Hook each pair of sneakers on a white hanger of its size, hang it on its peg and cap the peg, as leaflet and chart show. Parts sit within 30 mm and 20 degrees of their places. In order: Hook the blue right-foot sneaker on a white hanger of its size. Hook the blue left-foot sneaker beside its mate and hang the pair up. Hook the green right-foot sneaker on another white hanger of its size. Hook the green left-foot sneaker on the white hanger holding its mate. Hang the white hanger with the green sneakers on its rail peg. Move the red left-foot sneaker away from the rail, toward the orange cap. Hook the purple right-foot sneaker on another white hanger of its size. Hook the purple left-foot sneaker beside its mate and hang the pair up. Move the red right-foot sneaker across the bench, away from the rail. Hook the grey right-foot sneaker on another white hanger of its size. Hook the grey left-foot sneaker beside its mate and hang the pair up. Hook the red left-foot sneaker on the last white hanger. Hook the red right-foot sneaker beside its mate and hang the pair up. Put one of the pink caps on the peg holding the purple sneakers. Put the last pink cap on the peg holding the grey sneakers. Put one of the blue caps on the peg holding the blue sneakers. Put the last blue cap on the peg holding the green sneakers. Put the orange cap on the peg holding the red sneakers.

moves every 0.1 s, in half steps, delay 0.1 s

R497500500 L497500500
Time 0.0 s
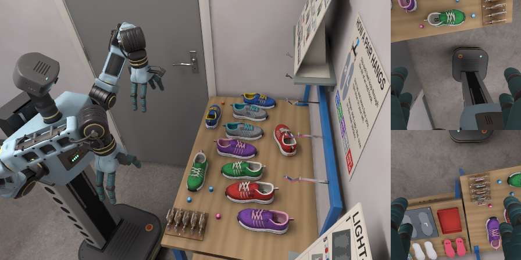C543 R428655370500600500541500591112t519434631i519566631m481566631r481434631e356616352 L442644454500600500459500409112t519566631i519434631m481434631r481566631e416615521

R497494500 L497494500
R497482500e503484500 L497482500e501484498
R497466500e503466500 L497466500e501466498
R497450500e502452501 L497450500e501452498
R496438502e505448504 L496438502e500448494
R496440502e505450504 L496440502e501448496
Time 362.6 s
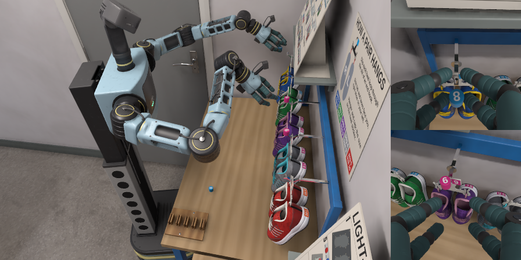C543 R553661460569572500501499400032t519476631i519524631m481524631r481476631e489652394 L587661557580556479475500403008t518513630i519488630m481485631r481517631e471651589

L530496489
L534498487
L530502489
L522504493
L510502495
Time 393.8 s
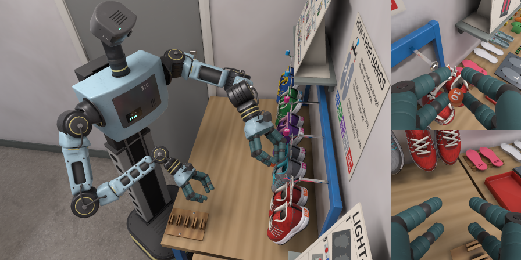C543 R485718397570555454445500417032t519476631i519524631m481524631r481476631e380700386 L541661382535557426410500457011t518514631i519486631m481486631r481514631e526663491

L510500498
L503500500r500474487
hold
hold
L504498493
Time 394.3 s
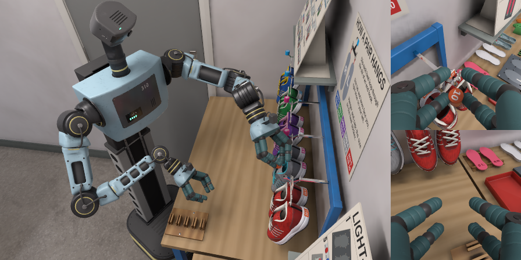C543 R485718397570555454445500416032t519476631i519524631m481524631r481476631e380700386 L544661381535557426410500457011t518514631i519486631m481486631r481514631e525663491

L508498481
L513498472500500497500
L513500469498500496500
L512504473
L508506481
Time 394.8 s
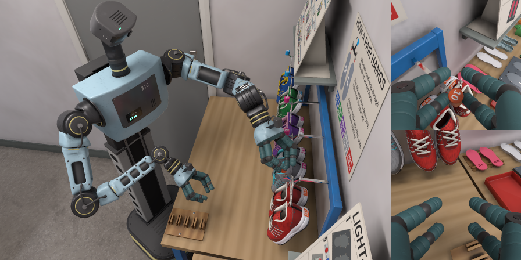C543 R485718397570555454445500417032t519476631i519524631m481524631r481476631e380700386 L547661376536556426410501457011t518514631i519486631m481486631r481514631e524662487

hold
hold
hold
L499500502
L499502502
L499506502
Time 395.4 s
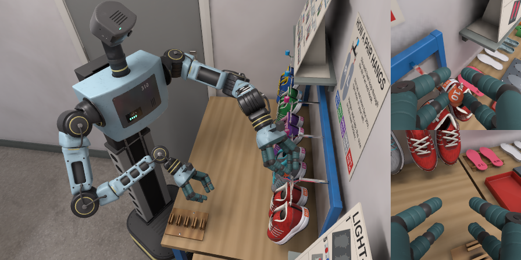C543 R485718397570555454445500416032t519476631i519524631m481524631r481476631e380700386 L548662374536556425410501457011t518514631i519486631m481486631r481514631e524662485

L497510500m500525489
L499512502r500473487
L499512502
L499512502m500525488
L499510502
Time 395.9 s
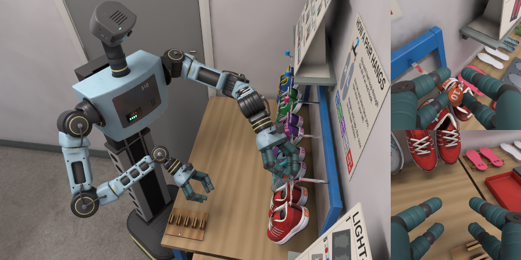C543 R485718397570555454445500416032t519476631i519524631m481524631r481476631e380700386 L548665374536556425410501457011t518514631i519486631m481486632r481514631e523663485

L499506502
hold
Lm500525487
Lr500474486
hold
Lt500506500i500494500m500520489r500479488
Lt500510500i500490500m500514490r500485490
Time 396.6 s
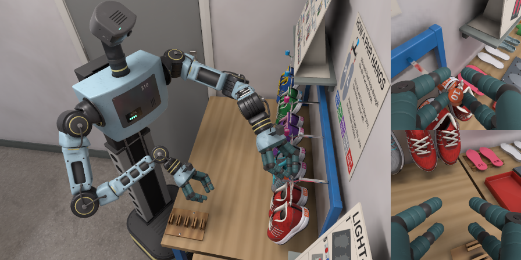C543 R485718397570555454445500416032t519476631i519524631m481524631r481476631e380700386 L548666374536556425410501457012t518514631i519486631m481486631r481514631e523664486

Lt500509500m500512491r500486490
Lm500511492r500488492
Lm500509494r500489493
Lm500508496r500491495
Lm500506497r500493496
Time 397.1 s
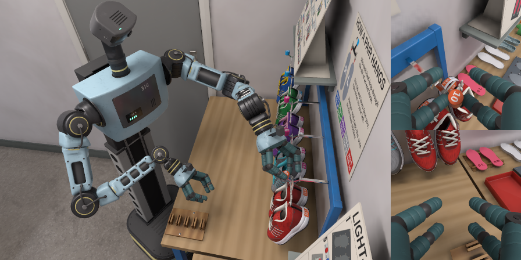C543 R485718397570555454445500417032t519476631i519524631m481524631r481476631e380700386 L548666373536556425410501457031t518524631i519477631m481485628r481515628e523664486

L496496505m500505498r500494497
Lm500503499r500496498
Lm500502500r500497499
Lm500501500r500499500
L497496503m500499501r500500501
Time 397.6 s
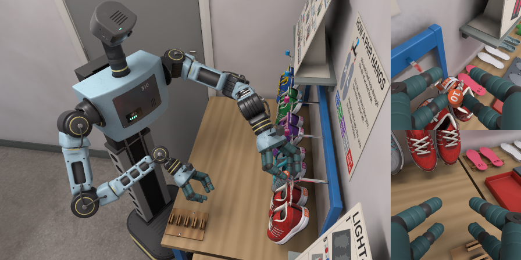C543 R485718397570555454445500416032t519476631i519524631m481524631r481476631e380700386 L548666374536556425410501457031t518524631i519476631m481483628r481515628e523664486

Lm500498501r500502501
Lm500497502r500503502
Lm500495502r500505502
Lm500495502r500506502
L497498503m500496501r500505501
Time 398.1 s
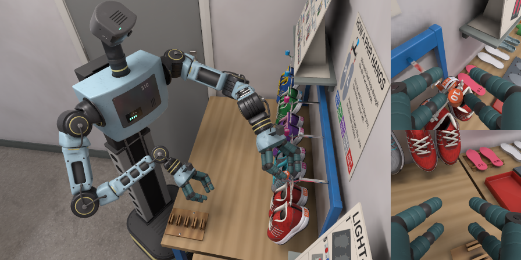C543 R485718397570555454445500416032t519476631i519524631m481524631r481476631e380700386 L548666374536556425410501457031t518524631i519476631m481480631r481519630e523664486

L494494510m500497500
L489490519
L474484533m500499500
L457484545t500506500i500494500m500494500r500507500e511502533
L425496542t500518500i500482500m500482500r500519500e507508529
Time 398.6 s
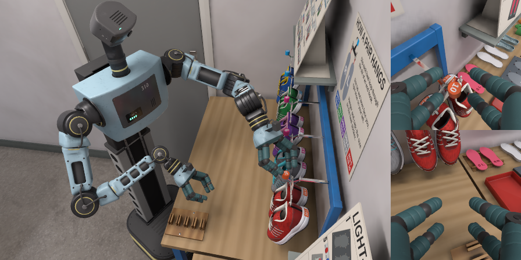C543 R485718397570555454445500416032t519476631i519524631m481524631r481476631e380700386 L546664378536555425410501457032t518524631i519476631m481476631r481523631e524665488

L395514531t500518500i500482500m500482500r500519500
L375530520
L371542513r500506500
L382544510
L396540509e481526482
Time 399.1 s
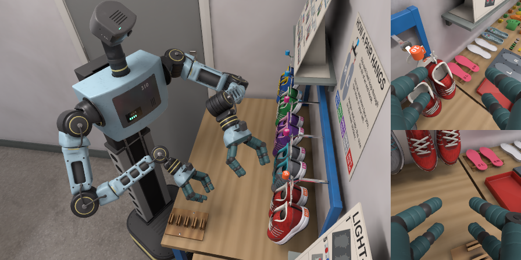C543 R485718397570555454445500416032t519476631i519524631m481524631r481476631e380700386 L522669384537555425410501457069t518543631i519458631m481458631r481542631e523669491

L414534508e486518483
L431526507
L451518505
L468510504
L482504503
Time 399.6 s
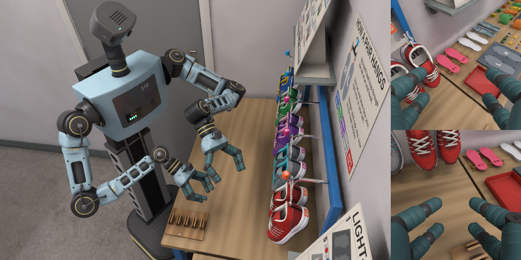C543 R485718397570555454445500416032t519476631i519524631m481524631r481476631e380701386 L506675385537556425410501457069t518543631i519458631m481458631r481543631e520674488

hold
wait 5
L500500503
hold
hold
hold
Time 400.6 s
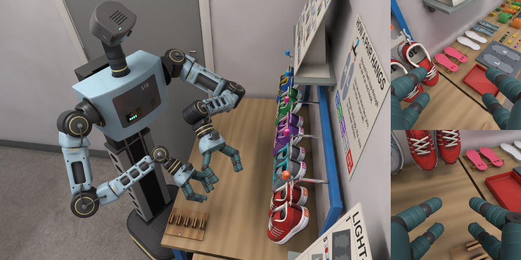C543 R485718397570555454445500416032t519476631i519524631m481524631r481476631e380700386 L505676385536556425410501457069t518543631i519458631m481458631r481543631e519675487

hold
hold
hold
hold
hold
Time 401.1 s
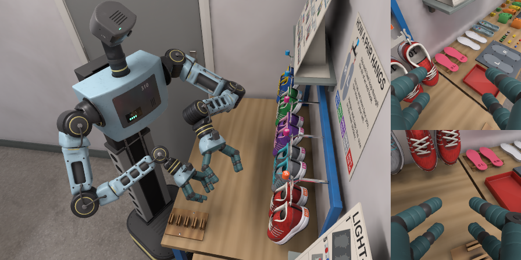C543 R485718397570555454445500416032t519476631i519524631m481524631r481476631e380700386 L505676385536556425410501457069t518543631i519458631m481458631r481543631e519675487

hold
hold
hold
hold
hold
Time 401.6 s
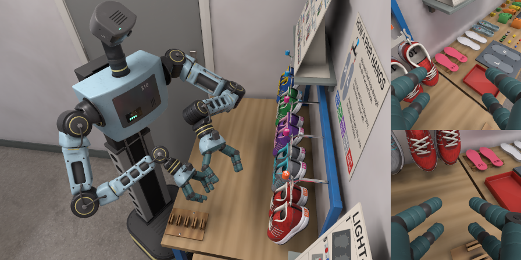C543 R485718397570555454445500416032t519476631i519524631m481524631r481476631e380700386 L505676385536556425410501457069t518543631i519458631m481458631r481543631e519675487

done
